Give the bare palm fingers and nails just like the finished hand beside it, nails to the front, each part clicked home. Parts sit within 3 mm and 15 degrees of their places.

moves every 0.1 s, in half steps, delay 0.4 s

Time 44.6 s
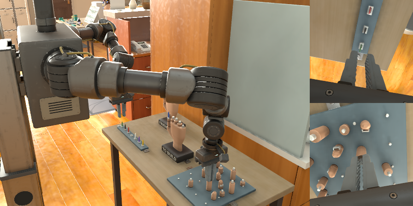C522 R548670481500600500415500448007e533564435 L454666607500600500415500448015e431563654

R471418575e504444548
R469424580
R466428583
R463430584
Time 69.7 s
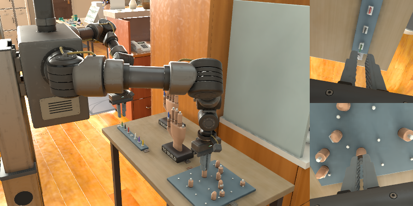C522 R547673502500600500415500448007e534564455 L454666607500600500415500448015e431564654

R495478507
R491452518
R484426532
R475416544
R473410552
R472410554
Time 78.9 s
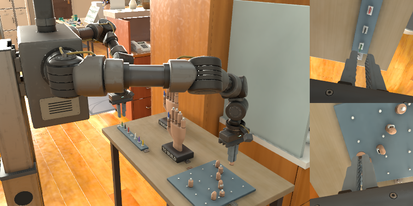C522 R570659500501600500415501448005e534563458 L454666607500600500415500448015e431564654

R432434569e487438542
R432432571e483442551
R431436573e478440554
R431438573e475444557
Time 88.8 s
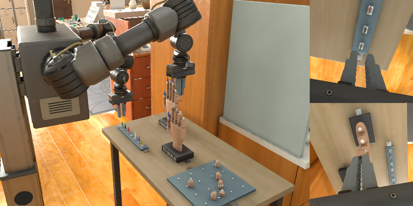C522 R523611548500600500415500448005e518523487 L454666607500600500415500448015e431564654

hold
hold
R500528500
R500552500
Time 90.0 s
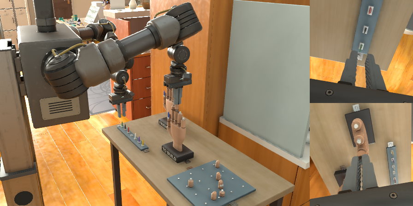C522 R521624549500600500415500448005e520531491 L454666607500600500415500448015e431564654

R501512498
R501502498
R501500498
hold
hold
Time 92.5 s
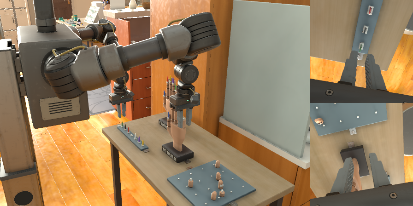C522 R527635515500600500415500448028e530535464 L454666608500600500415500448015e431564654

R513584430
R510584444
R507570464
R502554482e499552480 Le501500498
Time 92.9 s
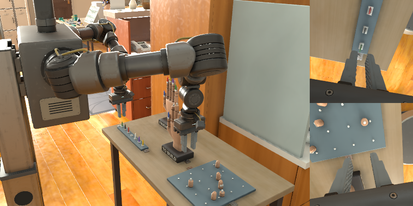C522 R530651497500600500415500448031e533546448 L454666607500600500415500448015e431564654

R501530496e497542484
Re498524493
hold
hold
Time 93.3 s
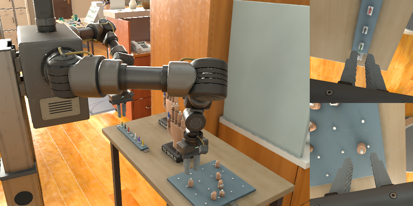C522 R532667486500600500415500448031e534560438 L454666607500600500415500448015e431564654

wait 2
R498514499
R498528499
R498530499
R500520500
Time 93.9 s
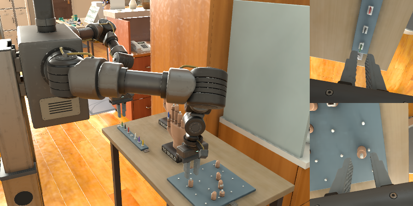C522 R532670486500600500415500448031e533565437 L454666607500600500415500448015e431563654

hold
R499502502
hold
R500500500500500500469
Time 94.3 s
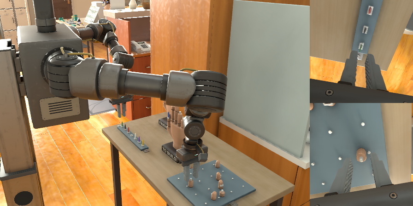C522 R532674486500600500415500448031e533568437 L454666607500600500415500448015e431563654

hold
hold
hold
hold
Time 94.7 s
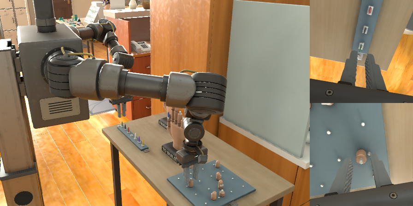C522 R532675487500600500415500448031e533569438 L454666607500600500415500448015e431563654

hold
hold
hold
R498476510
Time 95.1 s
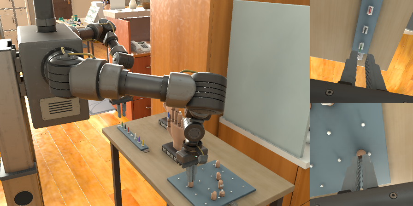C522 R532675486500600500415500448005e533569438 L454666607500600500415500448015e431563654

R497448525
R494422545e506446530
R490412558e506440543
R490408569e504436555
R491410571e500438559
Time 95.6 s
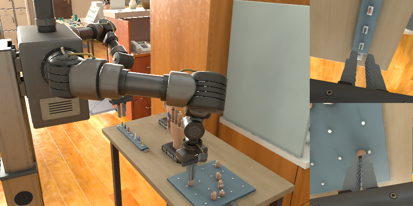C522 R532672488500600500415500448005e533568438 L454666607500600500415500448015e431563654

R490414573e497438556
R490414573
R491414578
R491414578
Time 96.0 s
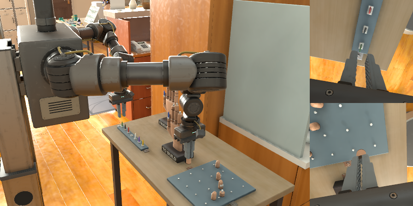C522 R530654500500600500415500448005e534557445 L454666607500600500415500448015e431563653

R489418577e477430568
R490418581e470422570
R490420581e466432571
R489424583
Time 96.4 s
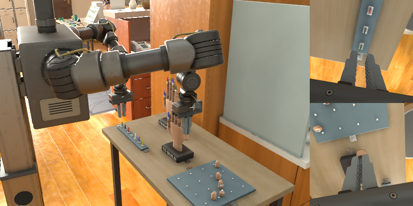C522 R528637515500600500415500448005e533545458 L454666607500600500415500448015e431564654

R489432577e464456564
R491446571e460454562
R494476547e472470543
R497500526
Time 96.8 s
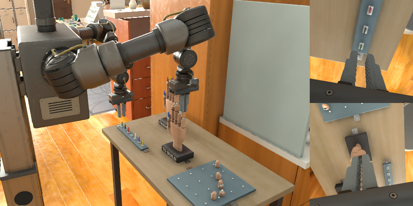C522 R526621531500600499415500448005e527531472 L454666607500600500415500448015e431563653

R498510510
hold
hold
hold
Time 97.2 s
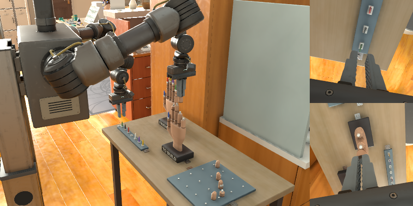C522 R524612543500600499415500448005e520523484 L454666608500600500415500448015e431563653

hold
R500526500
R503552499
R503558499
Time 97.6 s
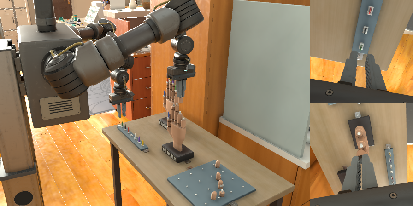C522 R524613544500600500415500448005e520524486 L454666607500600500415500448015e431563653

R503544499
R498534499
R498530499
R498534499
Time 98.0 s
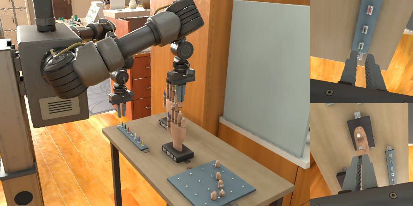C522 R524620544500600499415500448005e521527486 L454666607500600500415500448015e431563654

R500532500
R502528501
R501522498
R501512498
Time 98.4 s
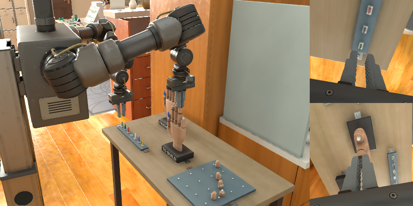C522 R524625544501600500415500448005e522532487 L453665607500600500415500448015e431563653

R500502500
R500500500
hold
hold
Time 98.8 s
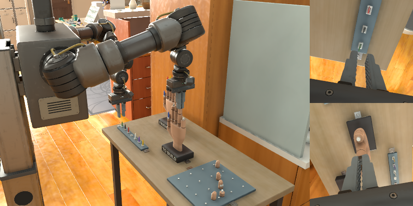C522 R524626544501600500415501448005e523533488 L453666607500600500415500448015e431563653

hold
hold
R500500500500500500519
hold
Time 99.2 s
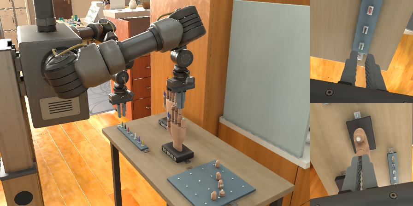C522 R524626544500600500415500448005e522533487 L454666607500600500415500448015e431563654

hold
hold
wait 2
R501484498
R501458498e491466490
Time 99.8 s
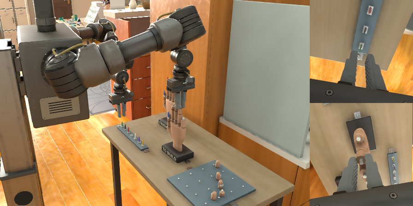C522 R524626544500600500415500448022e522533487 L454666607500600500415500448015e431563654

R511456476e498464471
R528484440e516482440
R544520409e532506418
R549542401e533520414
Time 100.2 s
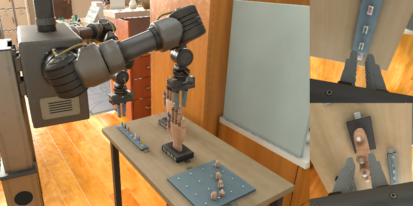C522 R525624544500600500415500448024e522532487 L454666607500600500415500448015e431563653

R548552403e530528417
R545558406e527534420
R543558409e522532423
R542560409
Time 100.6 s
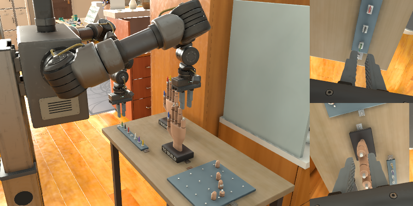C522 R530622532500600500415500448024e525528477 L454666607500600500415500448015e431563654

R544562409
R544564409
R543566411
R541566415e507560428
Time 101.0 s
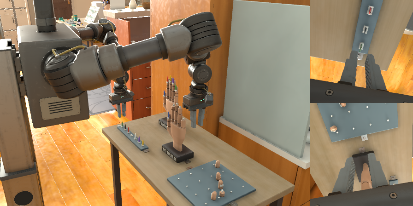C522 R540634513500600500415500448024e530534461 L454666608500600500415500448015e431563654

R541568415
R541572415e500568436
R537570422
R531568432
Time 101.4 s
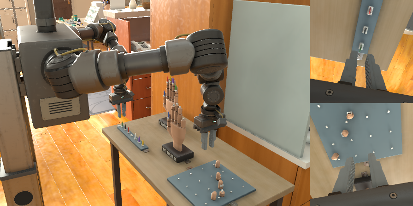C522 R549647495500600500415500448024e533543447 L454666607500600500415500448015e431563654

R523556453
R513544475
R506528489
R501514498
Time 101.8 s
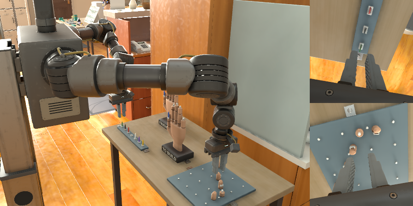C522 R556662478500600500415499448024e533556435 L454666607500600500415500448015e431564654

hold
hold
hold
R500520500
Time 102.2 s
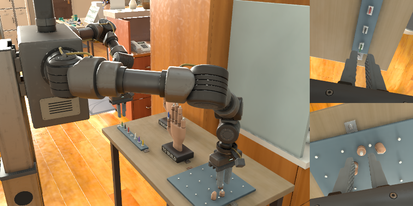C522 R559670473500600500415500448024e533562432 L454666607500600500415500448015e431563654

R500538500
R498542499
R500528500
R500514500
hold
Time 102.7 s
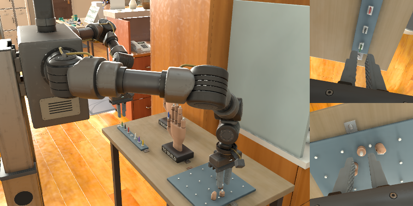C522 R559671473500600500415500448024e533564432 L454666607500600500415500448015e431563654

hold
R500500500500500500476
hold
hold
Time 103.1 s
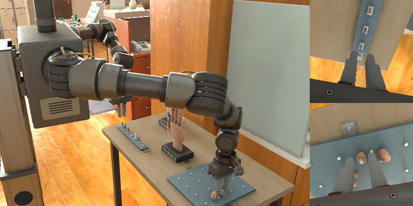C522 R559677473500600500415500448024e533568434 L454666607500600500415500448015e431563654

hold
hold
hold
hold
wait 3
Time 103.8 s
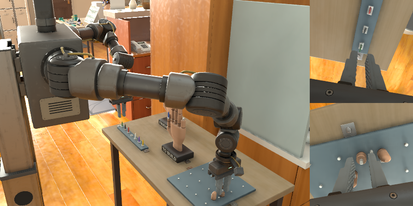C522 R559677473500600500415500448024e533568434 L454666607500600500415500448015e431563654

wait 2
R499472504
R495444509
R488418528
R477410547e504442508
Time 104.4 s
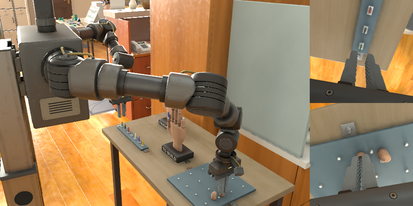C522 R559677473500600500415500448005e533568434 L454666607500600500415500448015e431563654

R470408564e504438525
R466412571e503442533
R464418574e502450541
R464420576e500448547
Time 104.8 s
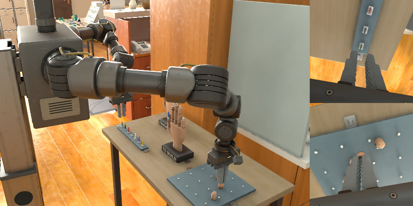C522 R557666477500600500415500448005e533562433 L454666607500600500415500448015e431563654

R462424580
R462428582
R459428585
R460430586
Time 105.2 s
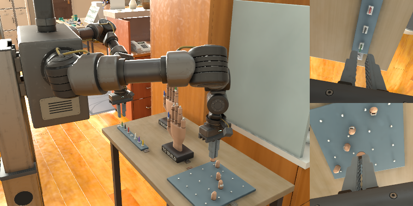C522 R550648491500600500415500448005e533551439 L454666607500600500415500448015e431564654

R460434586
R460438586e479446575
R457440589e471438581
R457442589e469448580
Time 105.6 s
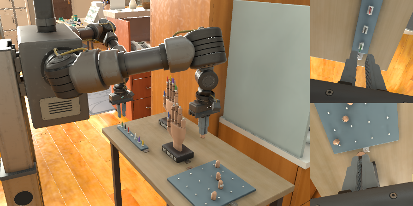C522 R543633508500600500415500448005e532542451 L454666607500600500415500448015e431563654

R459452585e472468573
R465468572e476480561
R478494549
R489510526
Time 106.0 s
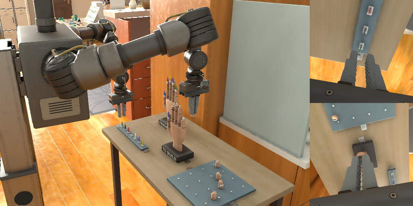C522 R534621525500600499415500448005e528531466 L454666607500600500415500448015e431563653

R497514509
hold
hold
hold
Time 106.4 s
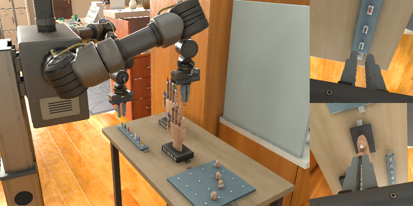C522 R528616538500600499415500448005e523527479 L454666608500600500415500448015e431563654

R498540499
R501576498
R501580498
R503552499
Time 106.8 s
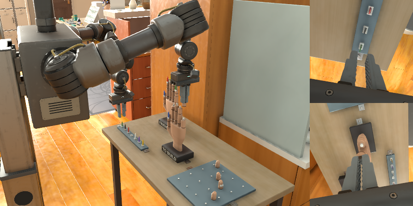C522 R528617539500600500415500448005e523528481 L454666607500600500415500448015e431563654

R500534500
R498530499
R498532499
R500532500
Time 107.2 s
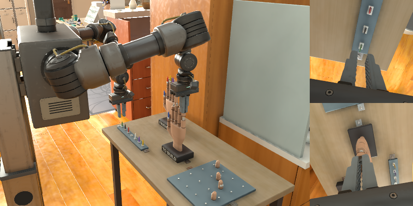C522 R528629539500600499415499448005e525536482 L454666607500600500415500448015e431563654

hold
hold
R501512498
R501502498
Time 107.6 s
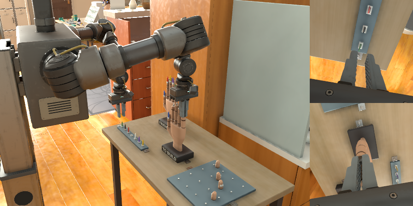C522 R528633539501600500415501448005e526539483 L453665607500600500415500448015e431563654

R500500500
hold
hold
hold
hold
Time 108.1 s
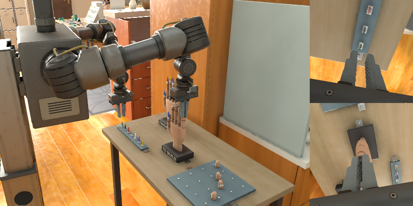C522 R528633539500600500415500448005e526540483 L454666607500600500415500448015e431564654

R500500500500500500519
hold
hold
hold
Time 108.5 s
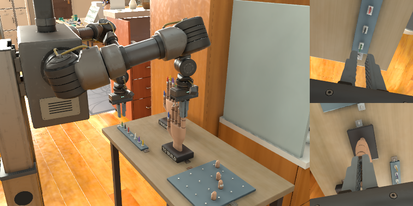C522 R528633539500600500415500448005e526540483 L454666607500600500415500448015e431563654

R501484498
R501460498e494468494
R516452491500518500500e497468486
R541468475500548500500e506486472
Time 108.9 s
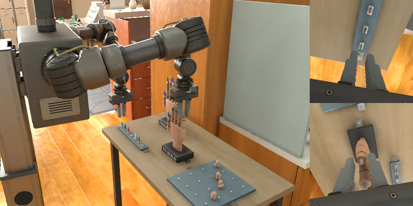C522 R528634539500600500415500448024e526540483 L454666607500600500415500448015e431563654

R561504460502574501503e517514459
R571540456500586500500
R573566456500592500500
R567574461500594500500
